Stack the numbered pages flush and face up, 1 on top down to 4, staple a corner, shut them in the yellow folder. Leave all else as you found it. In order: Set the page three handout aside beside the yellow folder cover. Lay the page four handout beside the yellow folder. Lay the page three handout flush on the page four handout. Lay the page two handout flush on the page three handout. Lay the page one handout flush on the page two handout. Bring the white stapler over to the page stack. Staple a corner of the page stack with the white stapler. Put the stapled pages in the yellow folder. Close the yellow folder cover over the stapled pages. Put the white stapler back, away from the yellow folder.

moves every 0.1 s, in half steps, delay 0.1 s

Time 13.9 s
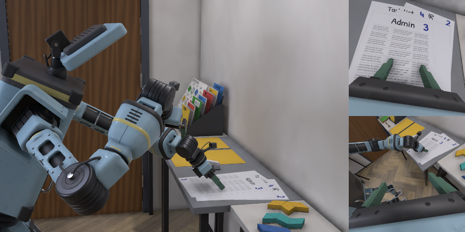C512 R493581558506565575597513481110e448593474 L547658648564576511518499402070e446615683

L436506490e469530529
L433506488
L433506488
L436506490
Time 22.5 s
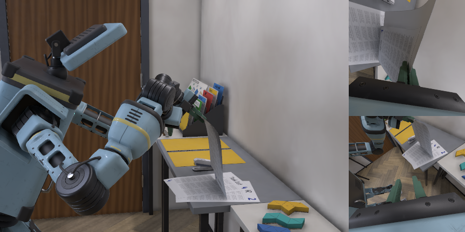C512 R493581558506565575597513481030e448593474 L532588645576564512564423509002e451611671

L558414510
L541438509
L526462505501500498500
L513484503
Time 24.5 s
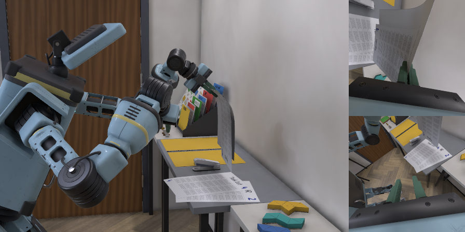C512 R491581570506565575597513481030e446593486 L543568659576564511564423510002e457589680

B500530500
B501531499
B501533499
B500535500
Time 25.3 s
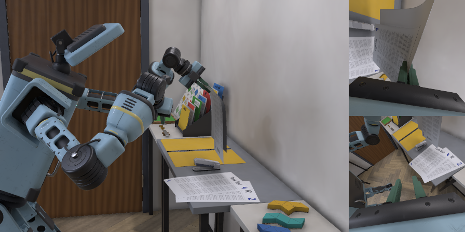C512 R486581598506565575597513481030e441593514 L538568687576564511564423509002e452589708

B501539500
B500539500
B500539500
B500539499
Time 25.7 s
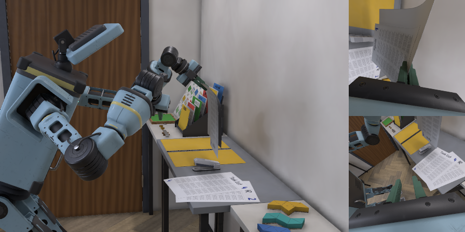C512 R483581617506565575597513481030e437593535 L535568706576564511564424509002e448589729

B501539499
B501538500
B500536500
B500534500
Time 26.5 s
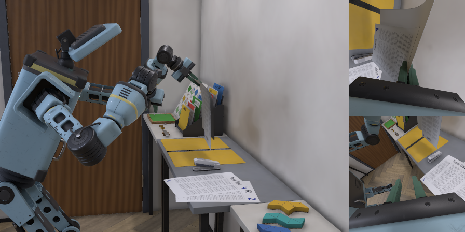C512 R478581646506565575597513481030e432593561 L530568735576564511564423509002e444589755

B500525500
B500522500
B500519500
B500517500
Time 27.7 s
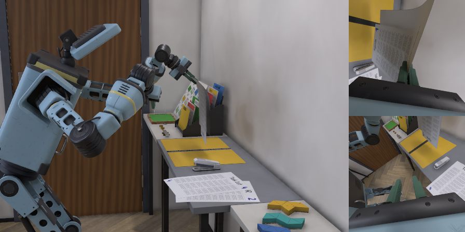C512 R475581664506565575597513481030e429593580 L528568753576564511564423509002e441589774

L502500517501500498500
L507500536501500496500
L514500567501498493500
L520500595500498490500
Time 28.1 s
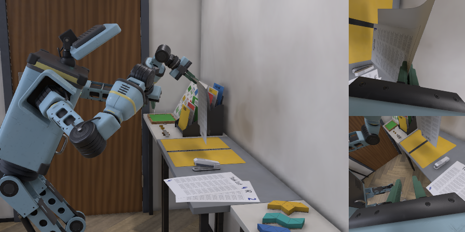C512 R475581664506565575597513481030e429593579 L528568756577563511563423509002e441590776

L522502614501498488500
L526502622501498486500
L526500625502498484500
L523504623503498487500
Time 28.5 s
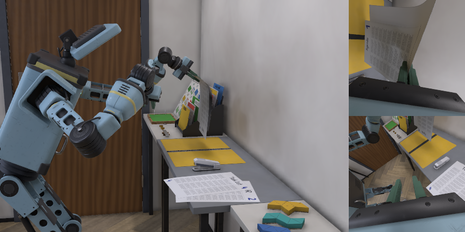C512 R475581664506565575597513481030e429593579 L533568780582556513555417509002e438593788

L517518605503498490500
L508538583
L490562548500498503500
L471576518498500509500
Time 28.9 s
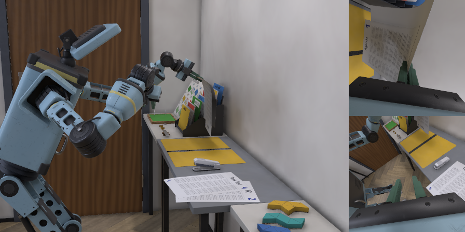C512 R475581664506565575597513481030e429593579 L537572802585550515549413509002e433597800

L447576496497500513500e470562509
L426572487496500518500
L418570484496500518500
L418570484496500515500
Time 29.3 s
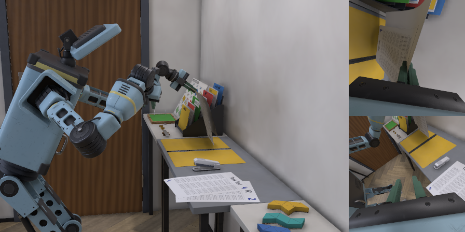C512 R475581664506565575597514481030e429593580 L526588804581557515556418510002e426610803

L432580487497500510500
L445590489
L450594489500500500500
L450592489502500494500e418574497
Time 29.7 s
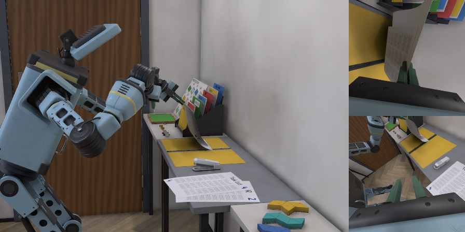C512 R475581664506565575597513481030e429593580 L511605801576563514562422511002e415624806

L446588488501500488500e405574494
L439584487502500484500e394570495
L436580488504500482500e384562495
L439578487504500482500e382552488
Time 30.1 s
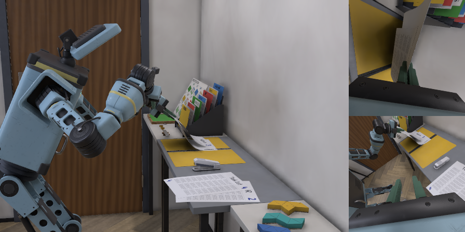C512 R475581664506565575597513481030e429593579 L499624799581557515556418510002e395639805

L446572491503500480500
L453568491503500477500
L463558491503500477500
L471552492504500475500
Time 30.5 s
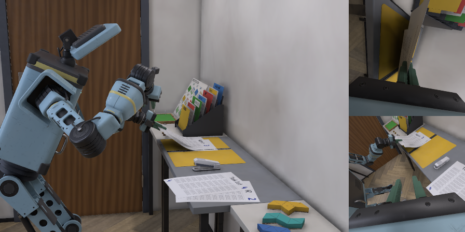C512 R475581664506565575597513481030e429593579 L486642797590541516541409508002e365650801

L477548494504500475500
L477546494504500475500
L478542495504500475500
L481538495505500478500
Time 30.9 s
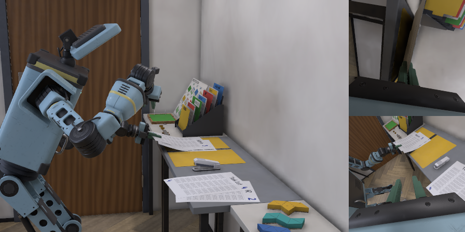C512 R475581664506565575597513481030e429593579 L482651796595526517526404505002e354652794

L485526496502500484500
L490516497502500491514
hold
L500500500
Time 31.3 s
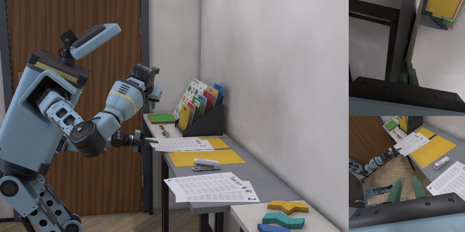C512 R475581664506565575597513481030e429593579 L478657795597514518514401502002e347654784

L502494501
L502492501
L500492500
hold
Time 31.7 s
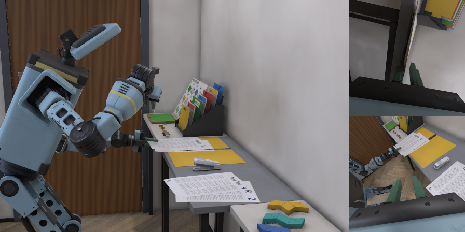C512 R475581664506565575597513481030e429593579 L478656795597514518514401502016e347654784

L494498498
L482500496
L467500494
L453498491
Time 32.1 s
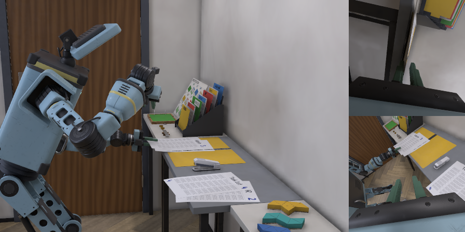C512 R475581664506565575597513481030e429593579 L476656795597514518514401502016e346653784

L446498491
L445496492499500504526
L456488498500498513500
L471480505501498518500e484488536
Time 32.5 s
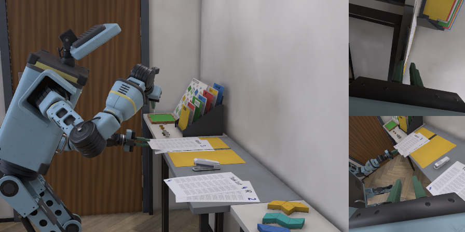C512 R475581664506565575597513481030e429593579 L465655793597516518515401503021e335651783

L487474510500498526500e511492554
L497472513501498531500
L502472514502498530500
L500476513502498527500
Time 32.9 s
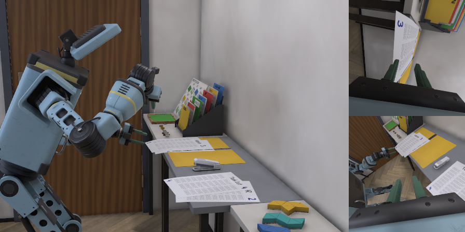C512 R475581664506565575597513481030e429593580 L461650795592533520533406503042e336649794

L498482509501498521500
L499488504500498513500
hold
hold
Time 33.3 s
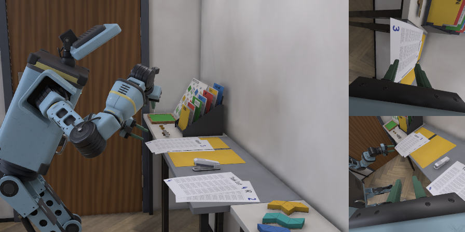C512 R475581664506565575597513481030e429593580 L461646796586547521547412503042e344648801

hold
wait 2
L500500503
hold
hold
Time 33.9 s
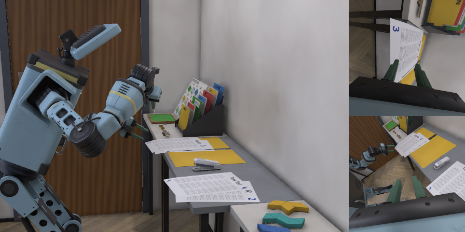C512 R475581664506565575597513481030e429593580 L461646797586547521547412503042e344648801

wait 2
R499500504502500501500
R498500509506500502500
R496500515509500502500e494498495
R494498521512500504500e492498494
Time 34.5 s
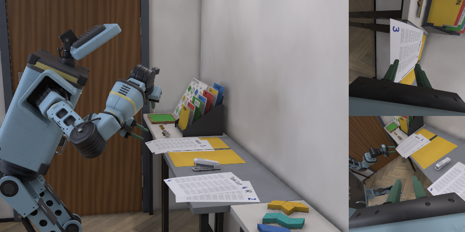C512 R475581665505563577597515481030e429594580 L461646797586547521547412503042e344648801

R493496525515500507500e494504498
R492496529519500508500e492506497
R492494532523500510500e487504490
R491492534526502513500e488504493
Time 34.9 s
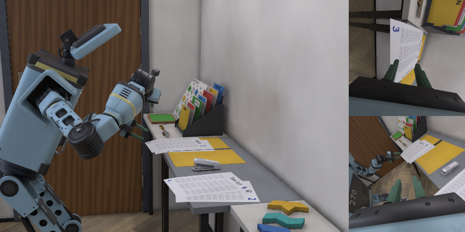C512 R473581671503553584596522483030e428594579 L461646797586547521547412503042e344648801

R491490537529504515500e485506490
R494488536532506518500e483506489
R497488533534510519500e483508492
R502486530534512522500e482506491
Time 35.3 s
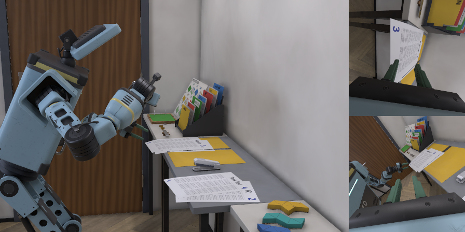C512 R472578679501534594592536486030e425595577 L461646797586547521547412503042e344648801

R507488526536516526500e482504491
R515490522536520529500e480504489
R520494516535522530500e482504491
R529500508534526532500e480502489
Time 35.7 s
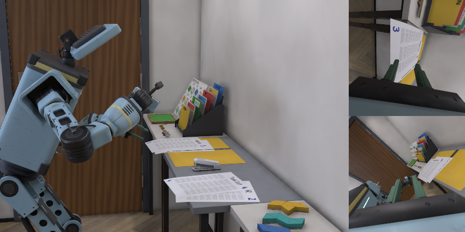C512 R475576684511506599580559487030e420596575 L461646797586547521547412503042e344648801

R536510500531530535500e479502491
R542518492528534535500e479502491
R545530485524536537500e480498489
R549542477523538539500e482500491
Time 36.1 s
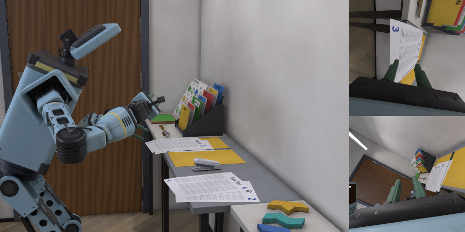C512 R482579684532492594561578486030e417596573 L461646797586547521547412503042e344648801

R546552470519540540500
R544566463513542541500
R538574459510542539500
R529582454506540538500
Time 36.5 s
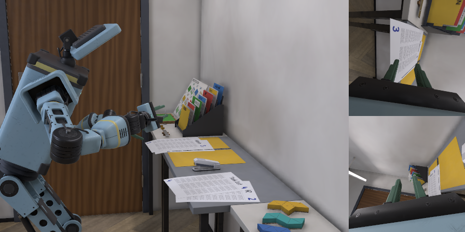C512 R492591677561494579530594483030e413596571 L461646797586547521547412503042e344648801

R520588449501540537500
R512590446499538537500e483496492
R504590447497536536500
R495586448494534533500
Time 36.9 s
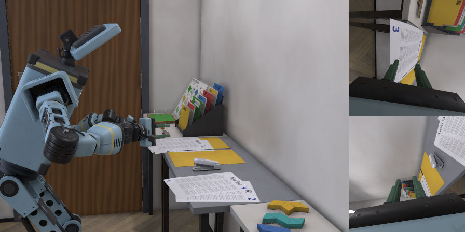C512 R495613664582516556494598481030e409595569 L461646797586547521547412503042e344648801

R488580450492530529500
R483572454492526527500
R482564458491524524500
R481556462491520521500
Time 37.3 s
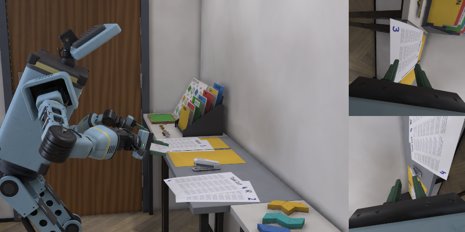C512 R492627655586533539473594479030e407594568 L461646797586547521547412503042e344648801

R482546468494516518500
R484534475494512513500
R488524483494508511500
R493514489496506505500
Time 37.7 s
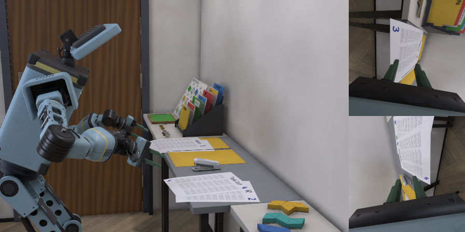C512 R489636649585545527460589478030e406593568 L461646797586547521547412503042e344648801

hold
hold
R500500500
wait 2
R502506501501500498500
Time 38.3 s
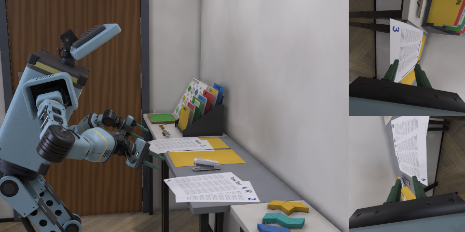C512 R488637648585546525458588478030e406594568 L461646797586547521547412503042e344648801

R502516501505500494500
R504534501510502485500
R503548502513502477500
R505558504515502471500e457586522
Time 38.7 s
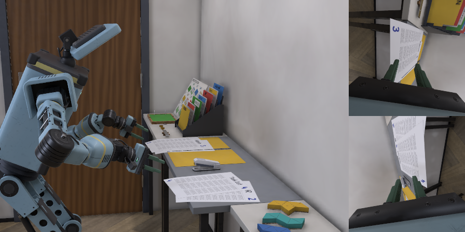C512 R489643648588538527465592483030e405597569 L461646797586547521547412503042e344648801

R505562504518502468500e435612538
R506562502516502470500e428612550
R509556502514502470500e441596555
R518542506510502477500e463578557
